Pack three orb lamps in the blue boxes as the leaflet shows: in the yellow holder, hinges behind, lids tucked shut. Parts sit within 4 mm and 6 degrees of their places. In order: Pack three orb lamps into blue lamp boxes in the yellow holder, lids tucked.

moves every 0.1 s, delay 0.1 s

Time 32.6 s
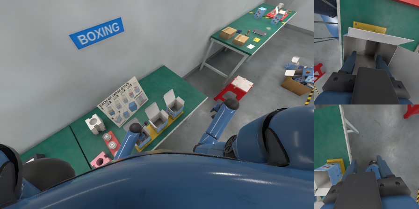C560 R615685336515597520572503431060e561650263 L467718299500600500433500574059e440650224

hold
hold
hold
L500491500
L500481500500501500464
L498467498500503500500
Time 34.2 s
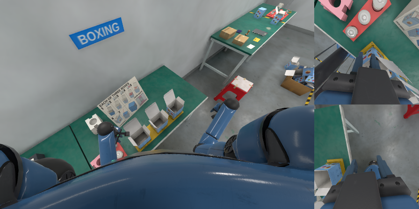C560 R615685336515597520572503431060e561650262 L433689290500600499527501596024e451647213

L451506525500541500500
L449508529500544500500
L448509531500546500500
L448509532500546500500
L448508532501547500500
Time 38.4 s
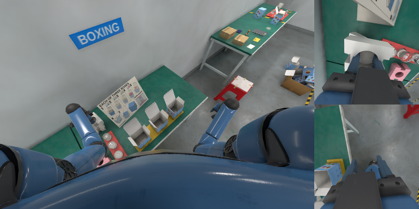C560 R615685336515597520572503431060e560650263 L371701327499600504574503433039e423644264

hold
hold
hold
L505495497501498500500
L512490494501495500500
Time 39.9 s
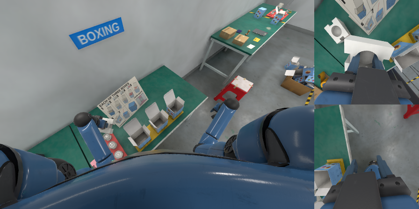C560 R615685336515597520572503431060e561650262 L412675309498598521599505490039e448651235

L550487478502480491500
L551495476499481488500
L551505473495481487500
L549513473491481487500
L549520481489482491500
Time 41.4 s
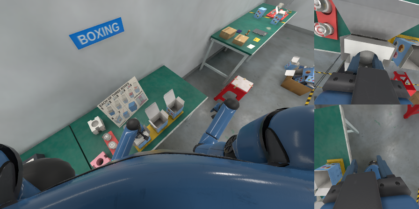C560 R615685336515597520572503431060e561650262 L467700299500600500575500566039e440650224

hold
hold
L501506500501500500500
L501512500501499501500
L501517500
L500522500
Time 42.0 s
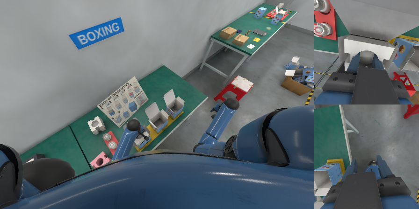C560 R615685336515597520572503431060e561650262 L467703299499600501574500567039e440650223

L500531500
L500540500
L500544500
L500543500
L500536500
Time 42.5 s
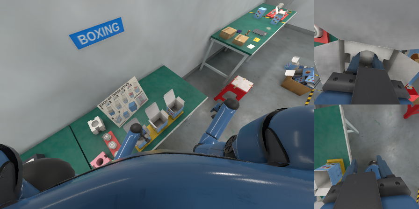C560 R615685336515597520572503431060e561650262 L467722299499600500574500567039e440650225

L500528500
L499520500
L500514500501500500490
L500508500500500500490
L500503500500500500490
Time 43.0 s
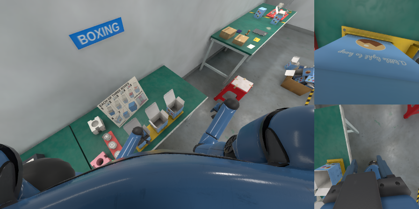C560 R615685336515597520572503431060e561650262 L467737299499600501574500567039e442650228

hold
L500500500500500500493
hold
hold
hold
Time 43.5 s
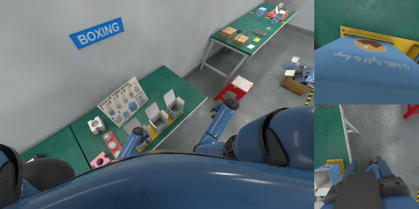C560 R615685336515597520572503431060e561650262 L467738299499600501574500567029e442650228

hold
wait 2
L500491499
L500480499
L500465500
L500453500
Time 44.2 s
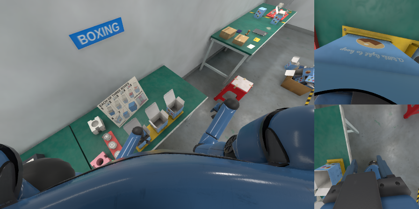C560 R615685336515597520572503431060e561650262 L467733299499600501574500567025e441650227

L500447499
L498445499500501500500
L489446498499506500500
L477450496498512500500
L462461493497519500500
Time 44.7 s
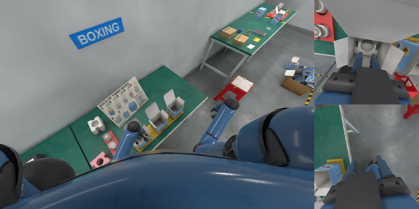C560 R615685336515597520572503431060e561650262 L465705298500600501577499564025e440649222

L450473490496525500500
L443485491497527500500
L441494495498528499500
L441503504498527500500
L441508513499526500500
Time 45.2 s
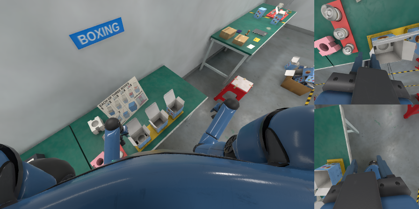C560 R615685336515597520572503431060e561650263 L439691295501600497597499524025e448649219

L443512521500526500500
L444514525501525501500
L445514527501524501500
L446514528501524500500
L446514528502524500500
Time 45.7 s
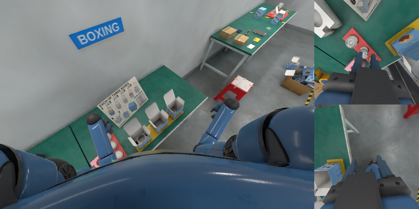C560 R615685336515597520572503431060e561650262 L408698305501600497597498477025e446651238

L446515528502523501500
L446515529502523501500
L447514529501524501500
L449513527501523501500
L453512525502520501500
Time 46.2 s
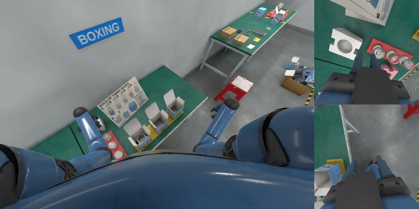C560 R615685336515597520572503431060e561650262 L379706321501600499578499437025e429647259

L465509518502515501500
L478505511501510501500
L490502505
hold
hold
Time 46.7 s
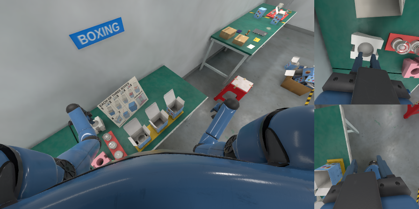C560 R615685336515597520572503431060e561650262 L363710329500600500561500421025e416640271

hold
hold
L499506501
L498512501
L497521500500501499500
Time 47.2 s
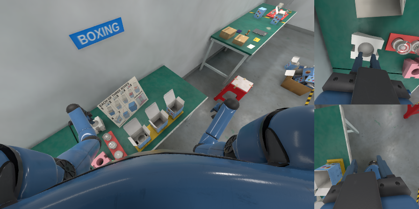C560 R615685336515597520572503431060e561650262 L363711330500600500561501420025e416640271

L498528500
L499527500
L500523500
L500517500
L500511499500499500515
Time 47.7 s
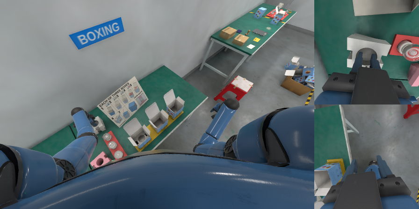C560 R615685336515597520572503431060e561650262 L362723330501600500560500420025e412636275

L500505500
L500502500500500501500
L500501500
hold
hold
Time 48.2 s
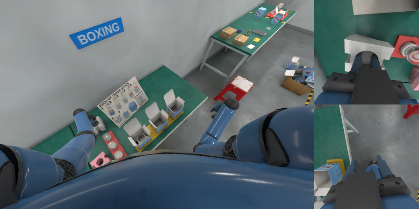C560 R615685336515597520572503431060e561650262 L362728330500600500560500420035e411635277

hold
hold
L500494499500500500506
L501487499
L505477499500497500500
L510469497501494500500
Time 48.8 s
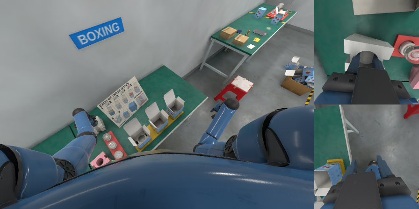C560 R615685336515597520572503431060e561650262 L362725330500600500560500420039e412636275

L515468494502492500500
L519471493502490500500
L516479495501491500500
L510487497500494500500
L505494499
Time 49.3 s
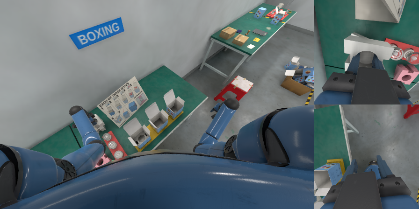C560 R615685336515597520572503431060e561650263 L369710327499600503572503430039e422644266

hold
hold
hold
hold
L505494498501497500500
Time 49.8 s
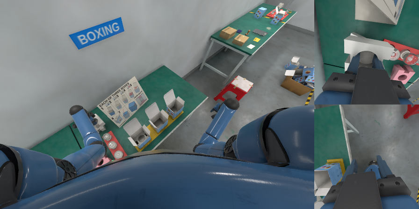C560 R615685336515597520572503431060e561650262 L371709327499600503573502432039e423644265

L512487496501493500500
L524476493502487500500
L534467492504482500500
L540462492505479500500
L545461494505478498500
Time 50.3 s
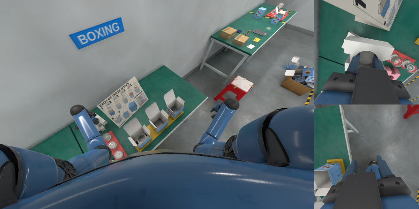C560 R615685336515597520572503431060e561650262 L381699324498600506585505447039e431648258

L547462499506480497500
L548464505507481496500
L550466509507482495500
L551467511507483495500
L553469512508484495500
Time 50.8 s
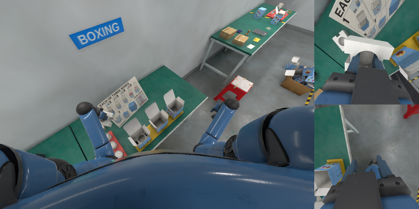C560 R615685336515597520572503431060e561650262 L406678325498598518598505483039e441650248

L554472511508485494500
L557476508507486494500
L559481505506486495500
L560488501504487495500
L560494499503488495500
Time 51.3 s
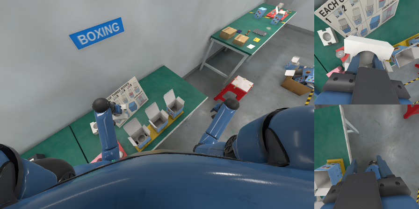C560 R615685336515597520572503431060e561650262 L436664329499595530599497512039e445651245

L561500498501488495500
L561507497498487494500
L560513496496487493500
L559519497494488493500
L557525499491488494500
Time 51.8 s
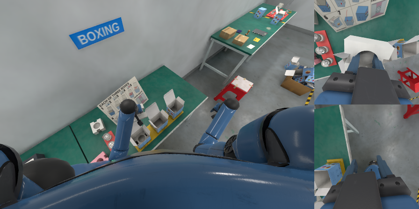C560 R615685336515597520572503431060e561650262 L469665328500596530592489536039e448651245

L554530502489488495500
L550536506488488496500
L544540509488488497500
L536544510489490498500
L526544510491492500500
